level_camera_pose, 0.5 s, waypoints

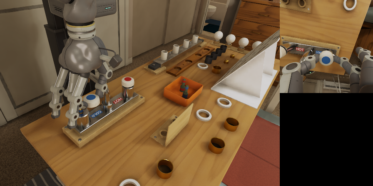R -121 326 409, 1 100 -1, -55 -1 -84, 37, tips 0 -32 175, 30 95 176, 0 29 176, -30 95 176. Base. Camera 468, 3 60 80, 100 -4 0
R470582352501600499445499416037t500500500i500500500m500500500r500500500 B500500500

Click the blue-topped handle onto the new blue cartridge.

R461582353500600500434500425023t500539482i500499500m500445469
